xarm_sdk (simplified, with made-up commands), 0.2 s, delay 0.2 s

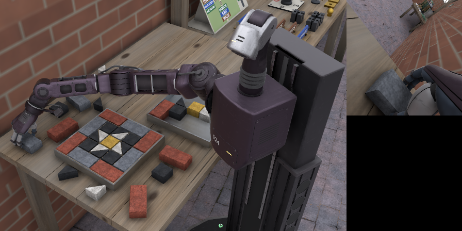R 577 -515 27, 10 -23 -97, 92 39 0, 45, tips 13 11 104, 20 68 105, 6 68 105, -9 34 52, -17 33 47. Base. Camera 651 611 1002, -39 -65 -65, -86 51 0
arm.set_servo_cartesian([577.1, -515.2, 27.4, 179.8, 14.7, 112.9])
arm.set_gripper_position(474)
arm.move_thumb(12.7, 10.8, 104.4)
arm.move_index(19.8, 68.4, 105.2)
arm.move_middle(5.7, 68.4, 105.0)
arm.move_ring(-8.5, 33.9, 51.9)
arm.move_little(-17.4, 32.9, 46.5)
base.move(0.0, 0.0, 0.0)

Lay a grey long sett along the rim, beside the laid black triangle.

arm.set_servo_cartesian([577.4, -515.9, 51.7, 179.8, 14.7, 112.9])
arm.set_gripper_position(318)
arm.move_thumb(13.7, 28.5, 101.5)
arm.move_index(19.0, 59.5, 104.3)
arm.move_middle(4.7, 57.3, 103.1)
arm.move_ring(-8.5, 33.9, 49.6)
arm.move_little(-17.4, 32.9, 43.8)
base.move(0.0, 0.1, 0.0)
